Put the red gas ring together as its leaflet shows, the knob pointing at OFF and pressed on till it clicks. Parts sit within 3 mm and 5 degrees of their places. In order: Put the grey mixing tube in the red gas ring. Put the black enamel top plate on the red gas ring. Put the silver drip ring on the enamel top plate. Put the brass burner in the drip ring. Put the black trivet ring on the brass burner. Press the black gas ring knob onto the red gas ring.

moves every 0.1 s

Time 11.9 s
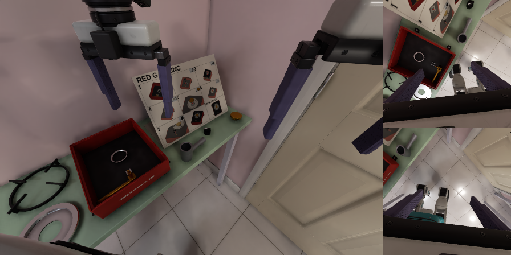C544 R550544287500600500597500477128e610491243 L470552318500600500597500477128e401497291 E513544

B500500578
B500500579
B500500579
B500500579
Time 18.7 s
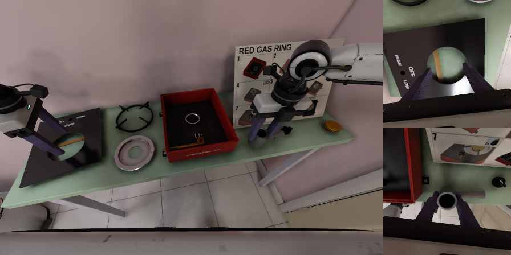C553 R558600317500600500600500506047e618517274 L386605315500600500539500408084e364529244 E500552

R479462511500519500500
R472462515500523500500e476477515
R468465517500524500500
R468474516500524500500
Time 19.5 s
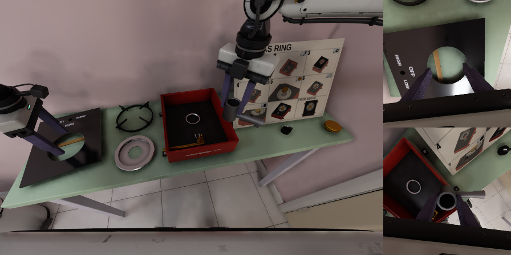C553 R531580331500600499575500434047e594504288 L386606315500600500539500408084e364529244 E500552

R465498518500529500500
R464499519501529500500
R464500519501529500500
R465500519501529500500
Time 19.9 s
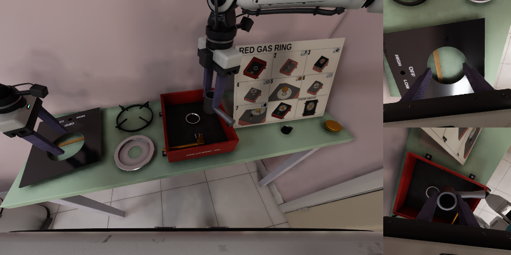C553 R515579340500600499538499408047e576503294 L386605315500600500539500408084e364529244 E500552

R466502518501528500500
R471507515501526501500
R477514513501522501500
R486527509500512500500 L500500500
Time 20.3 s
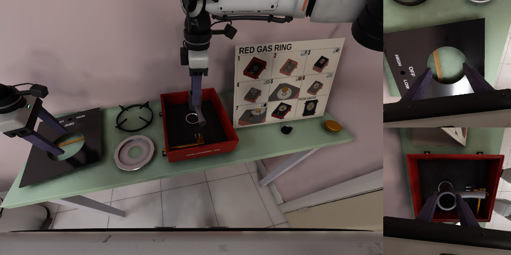C553 R503584347499600499503499400047e561507297 L386605315500600500539500408084e364529244 E500552

R493536504500504500500
R497532501e497512504
R499523500
R500512500
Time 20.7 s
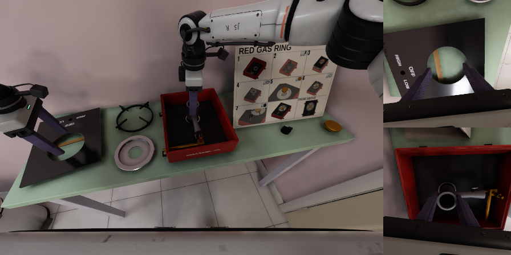C553 R502598347499600499501499400047e558513299 L386606315500600500539500408084e364529244 E500552

hold
hold
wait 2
R500502499500499500500
R501504499
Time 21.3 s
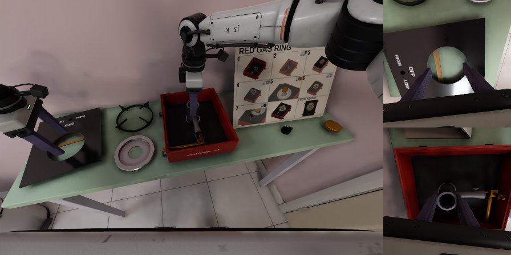C553 R502598347499600500502500400047e558514300 L386606315500600500539500408084e364529244 E500552

R501505500
R500505500500500499500
R500505500
R500505500
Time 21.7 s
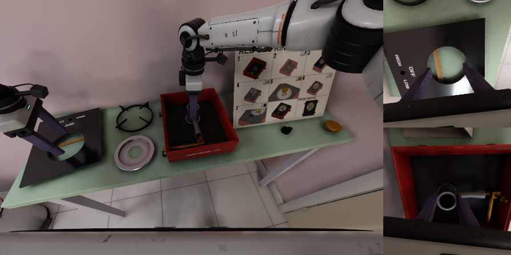C553 R502601347500600500502500400047e558515300 L386606315500600500539500408084e364529244 E500552

R500505500
R500505500
R500503500
hold
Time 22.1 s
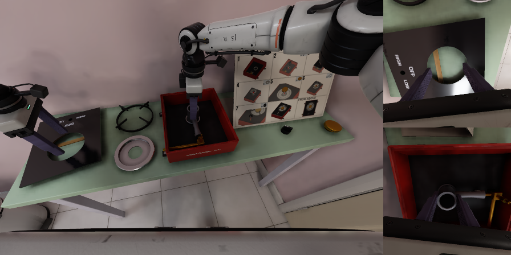C553 R502603347500600500502500400047e558516300 L386605315500600500539500408084e364529244 E500552

hold
R500501500500500500519 L500509500500501500500
R500500500 L500517500
L500518499
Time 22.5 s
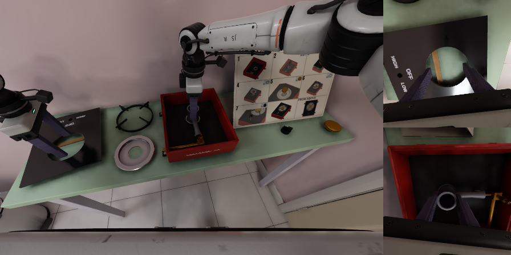C553 R502603347500600500502500400047e558516300 L386610315500600500538500407084e364530245 E500552

L500515500501500499526
L500510500
L500504500500500500500
L500501500
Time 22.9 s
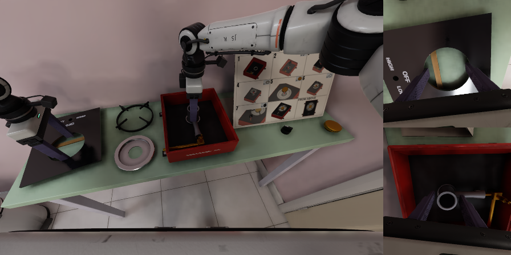C553 R502603347500600500502500400066e558516300 L386614315500600500538500407098e364530245 E500552

hold
hold
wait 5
R500488500 L502490500
R502474500500500500520 L506479499500498500500
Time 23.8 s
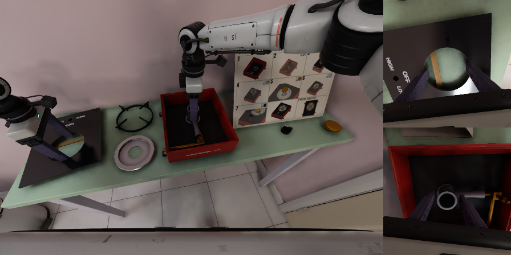C553 R502601347500600500502500400066e558515300 L387613315500600499538499407100e364530244 E500552

R511462499 L517475497501491500500
R522458498 L527479494501482501500
R533461497 L535484493500476501500
R541467497499501500500 L541487492500473500500
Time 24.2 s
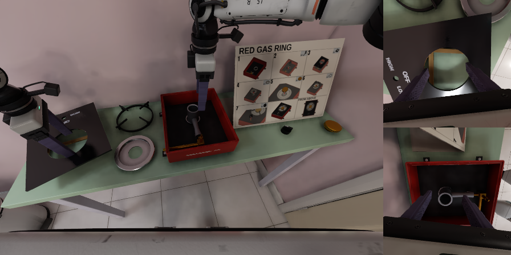C553 R511583346500600500502500400086e567506297 L397604312500600500560500420100e365529245 E500552

R544469497e534481486 L544489492501471500500
R545469497500501500500 L545490493501471500500e507489518
R546471496 L544489495500471499500e508486520
R547478497499501499500 L544489496500472499500e511487524
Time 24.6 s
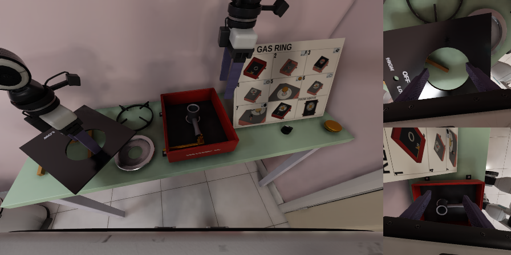C553 R531570345499600500501501400086e583498289 L417600309500600500590500455100e368524253 E500552

R549494497 L544490498500472500500e514487528
R551509497500501500500 L543490500500471500500e517484529
R552517496500501500500 L542490502500471500500
R551518496 L542489504500472500500
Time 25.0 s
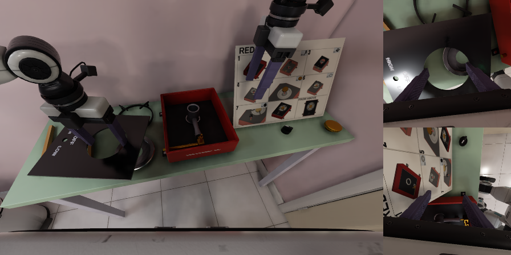C553 R554571343499600500499500400086e599500283 L436596309499600500600501500100e375518266 E500552

R550519497499501499500 L541489508501472500500
R551519497499502499500 L541490511501472500500
R551518496500502500500e526511483 L540490513500472500500e532484529
R551519496e524510483 L539490516500472500500e535484526
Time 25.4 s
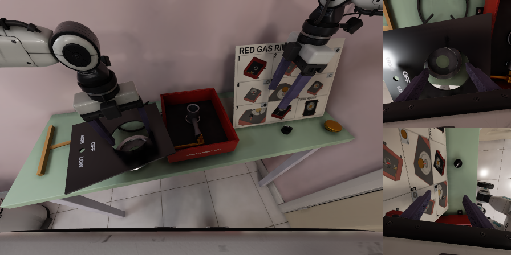C553 R576580341499600500497500400086e612506275 L455593313499600500590501544100e389512280 E500552

R550518496 L539490519500471500500
R550518497500501499500 L538491521500471500500
R551519497e519521486 L538492523501472500500
R551519496500501500500 L537493525501472500500
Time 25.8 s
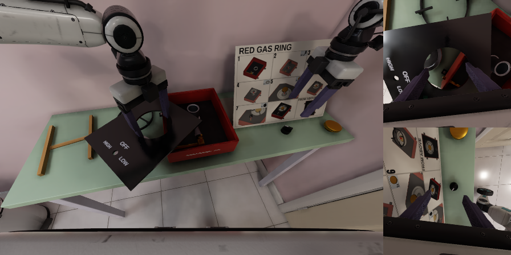C553 R599588340500600500496500400086e621514268 L472589322499600500561500580100e406508290 E500552

R551518496500502500500 L537495527500472500500
R550518497 L536496529500472500500
R550518497500501499500 L536497530500472500500e546500512
R551518497 L535499531501472500500
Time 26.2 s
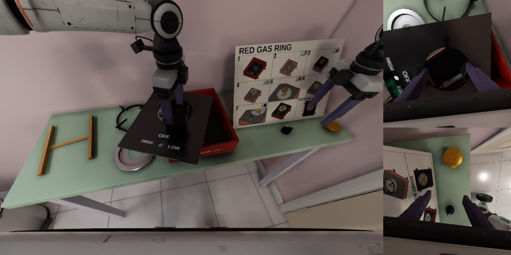C553 R622596338499600499494499400086e626520264 L489588335499600499519501598100e426508297 E500552

R550518496500501499500 L532500530501472500500
R546516497e500506501 L527502526501474500500
R536512498 L519507519501484500500
R525508499501501500500 L511510512501494500500
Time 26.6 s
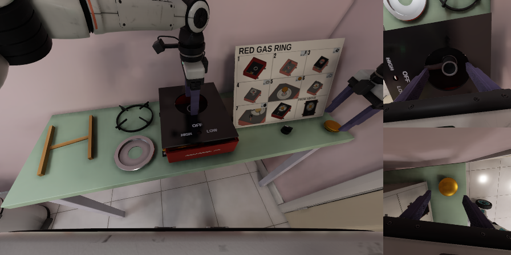C553 R640603337499600499493499400086e626524264 L501590345499600500484500599100e443512300 E500552

R512505499 L503507506
R504501500500500499500
R500499500 L499498500
hold
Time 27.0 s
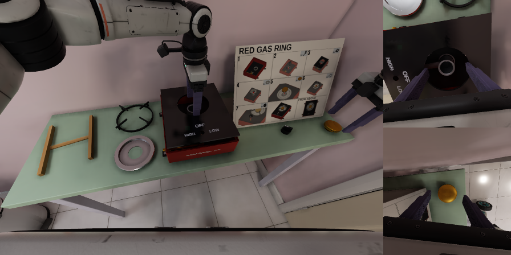C553 R645605336500600500493500400086e626525265 L502593347499600500481499598100e445514300 E500552

hold
hold
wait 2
L500498499498501499500
L500499498
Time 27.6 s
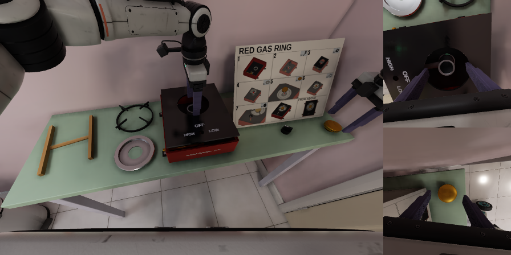C553 R645605336500600500493500400086e626525265 L502593347500600500482500598100e445514300 E500552

L500501498
L500503499
L500504499
L500504499
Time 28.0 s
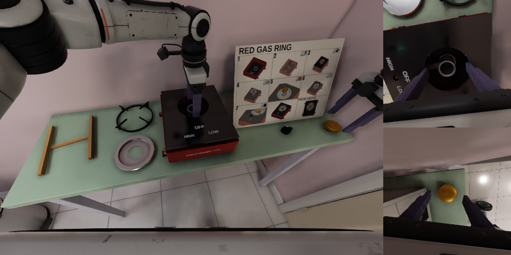C553 R645605336500600500493500400086e626525265 L502595347500600499482501598100e445515301 E500552

L500503499
L500503499
L500504499
L500504500
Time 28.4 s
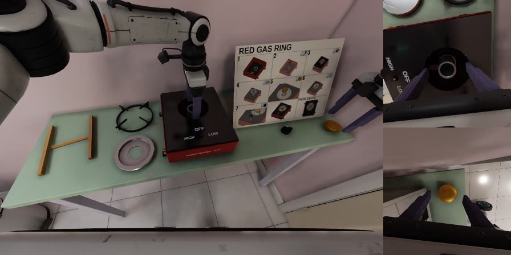C553 R645605336500600500493500400086e626525265 L502597347500600499482501598100e444517301 E500552

L500504500
L500503499
L500503499
L500503499
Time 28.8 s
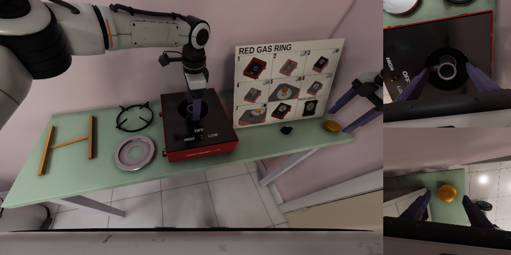C553 R645605336500600500493500400086e626525265 L502599347499600500482500598100e445518301 E500552

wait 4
L500502499499500500490
L500502499499500500490
L500502499499500500490
L500502499499500500490
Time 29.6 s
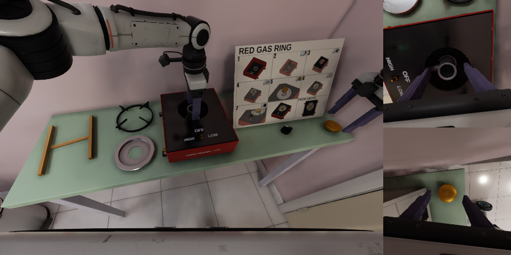C553 R645605336500600500493500400086e626525265 L502599347499600499482500598090e445518301 E500552

L500500500499500500490
hold
hold
hold
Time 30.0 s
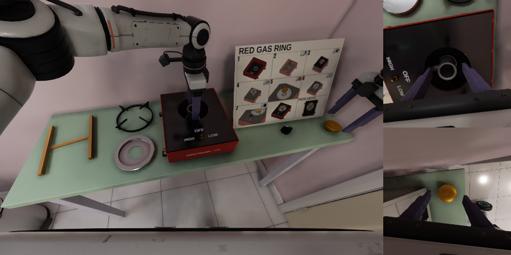C553 R645605336500600500493500400086e626525265 L502599347500600499482501598080e445518301 E500552

L499496500
L498486499
L493478495500502500484e488483495
L481477487500506499500e473478494
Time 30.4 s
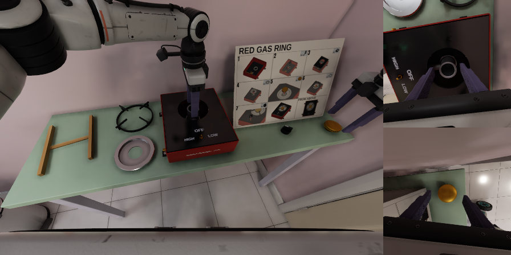C553 R645605336500600500493500400086e626525265 L502595346500600499482501598069e443514300 E500552

L469483479500509500500
L462491474500510500500
L459498471499511500500
L458502470499512500500
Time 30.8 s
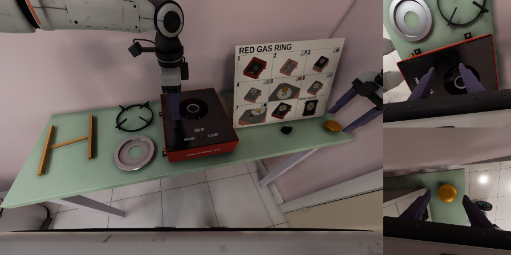C553 R645604336500600500493500400086e626525265 L485589335500600500498500600064e422507296 E500552

L459505471499512500500e455495483
L459510471499512500500
L461517472499511500500
L463522474499510500500
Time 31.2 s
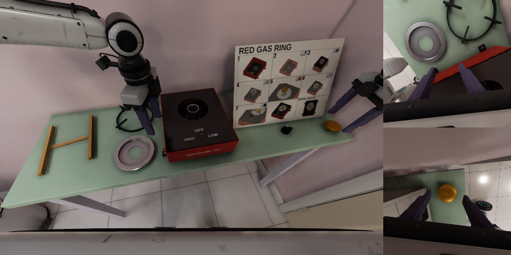C553 R645605336500600500493500400086e626525265 L467594323501600500516500599064e402507288 E500552

L465525475499509501500
L467526476499509501500
L472525479499508500500e476510484
L479519485500506500500
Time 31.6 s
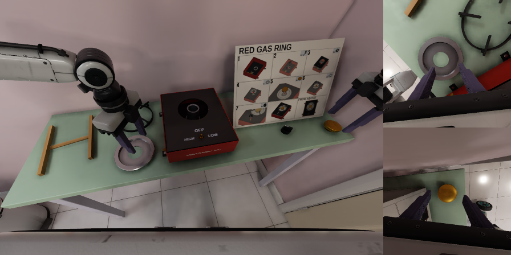C553 R645605336500600500493500400086e626525265 L453605312501600499530501595064e389513281 E500552

L486512490500504500500
hold
hold
hold
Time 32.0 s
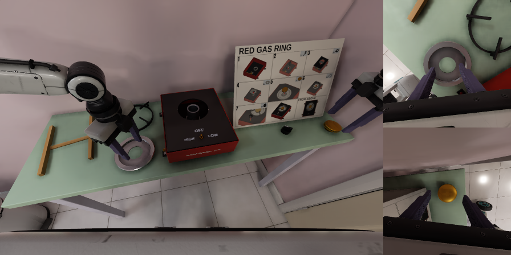C553 R645605336500600500493500400086e626525265 L449608310501600499533501594064e386515278 E500552

L500500500
hold
L499505500500500501500
L499512501501500501500
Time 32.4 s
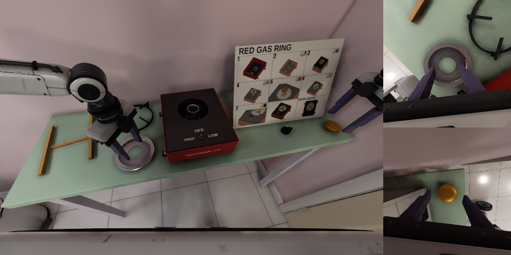C553 R645605336500600500493500400086e626525265 L449610310500600499533501594064e386515279 E500552

L499515502
L500513500500500500536
L500509500
hold
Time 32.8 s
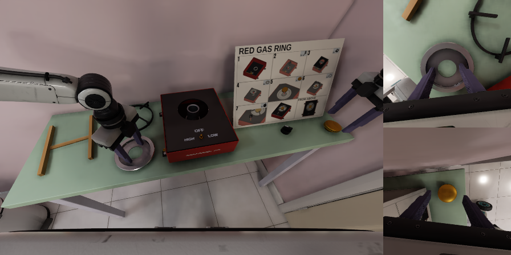C553 R645605336500600500493500400086e626525265 L449615310500600499533501594075e387518280 E500552

L500501500
hold
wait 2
L500501501
hold
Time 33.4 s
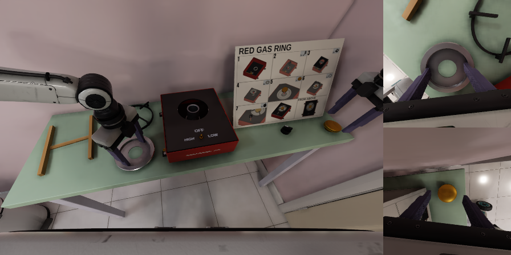C553 R645605336500600500493500400086e626525265 L449615310499600499533501594089e387518280 E500552

hold
hold
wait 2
L500489500
L500476500
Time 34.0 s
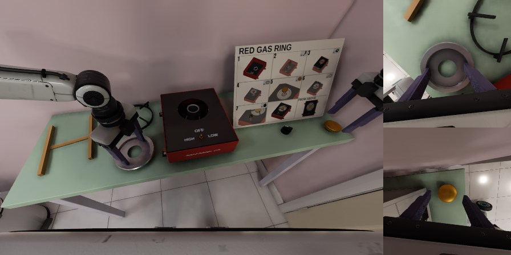C553 R645605336500600500493500400086e626525265 L449612310500600499533501594089e387517280 E500552

L500462500e497482490
L502454501500501500500
L509454505500504500500
L517461512500509500500
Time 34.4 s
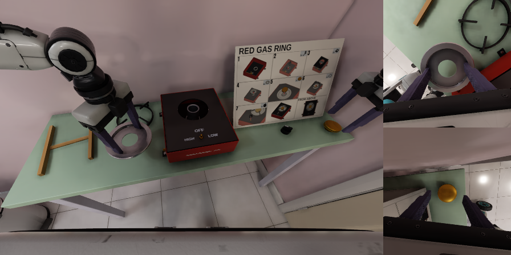C553 R645605336500600500493500400086e626525265 L450595311500600500536500593090e386509276 E500552

L529476521500516501500
L538491527500522501500
L542498529500524500500e543498530
L543500530500524500500e543501527
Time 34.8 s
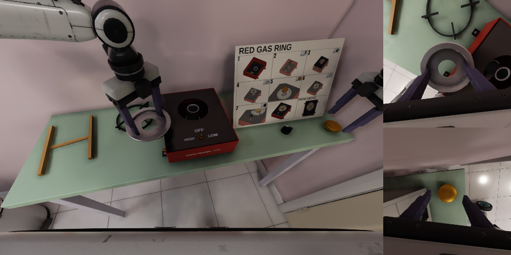C553 R645605336500600500493500400086e626525265 L468588324499600499566501575090e401506287 E500552

L543500531501525500500e544505525
L543500530501524500500e544508521
L543500530501524499500e545510518
L542500531501524499500e547512516
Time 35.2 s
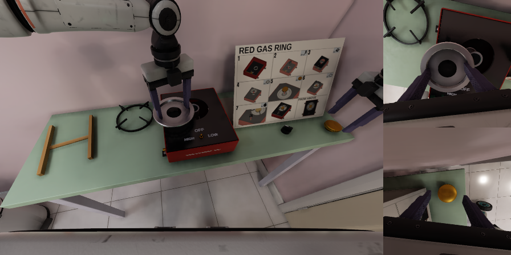C553 R645605336500600500493500400086e626525265 L485588335499600499587502550090e422509297 E500552

L541501530501525500500e548513512
L537504527501524500500e546515508
L526510520502515500500
L513514512502506500500
